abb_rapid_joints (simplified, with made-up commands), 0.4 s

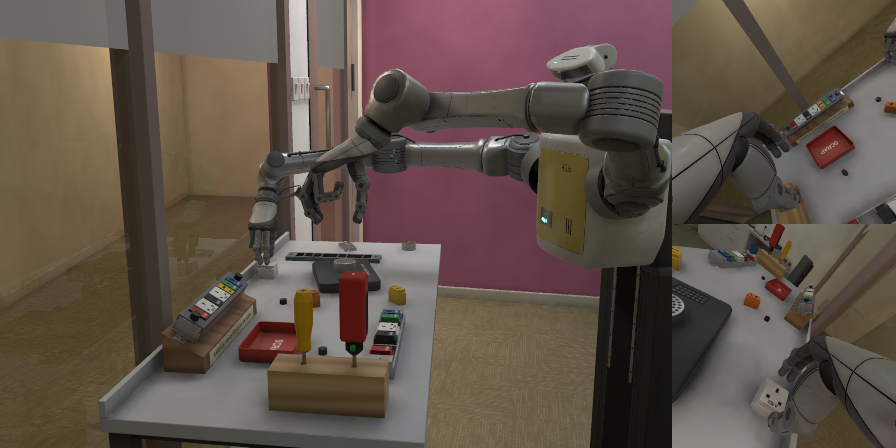R joints 76 55 -73 48 128 -69 -68, 771 -389 860, 0 0 -100, 37 93 0, 54, tips 13 16 134, 25 86 135, 7 86 136, -11 43 71. L joints 103 76 -87 110 88 -58 42, 683 248 1094, 0 0 -100, -95 33 0, 54, tips 13 -16 134, 25 -86 135, 7 -86 136, -11 -43 71. Torso joints 620. Base. Camera 879 1395 1325, -16 -96 -21, -99 17 -2
T_ROB_R: MoveAbsJ [76.4,55.1,-73.4,48.1,127.5,-69.4,-67.7], v10, fine, tool0;
T_ROB_R: g_MoveTo 53.9;
T_ROB_R: Set_thumb [12.9,15.7,133.8];
T_ROB_R: Set_index [25.2,85.6,135.3];
T_ROB_R: Set_middle [6.6,86.0,135.6];
T_ROB_R: Set_ring [-11.0,43.1,71.1];
T_ROB_L: MoveAbsJ [103.1,75.9,-86.6,110.0,87.8,-57.8,41.9], v10, fine, tool0;
T_ROB_L: g_MoveTo 54.2;
T_ROB_L: Set_thumb [12.8,-15.6,134.2];
T_ROB_L: Set_index [25.4,-85.8,135.5];
T_ROB_L: Set_middle [6.6,-86.1,135.7];
T_ROB_L: Set_ring [-10.7,-43.4,71.1];
Set_torso [620.0];
Set_base [0.0,0.0,0.0];

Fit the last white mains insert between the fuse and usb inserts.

T_ROB_R: MoveAbsJ [74.4,53.9,-72.5,47.0,126.8,-68.3,-68.9], v80, fine, tool0;
T_ROB_R: g_MoveTo 54.2;
T_ROB_R: Set_thumb [12.6,15.1,133.8];
T_ROB_R: Set_middle [6.5,85.9,135.6];
T_ROB_R: Set_ring [-11.0,43.1,71.2];
T_ROB_L: g_MoveTo 54.7;
T_ROB_L: Set_thumb [12.4,-14.8,134.2];
T_ROB_L: Set_index [25.3,-85.9,135.5];
T_ROB_L: Set_middle [6.6,-86.2,135.7];
T_ROB_L: Set_ring [-10.9,-44.1,70.6];
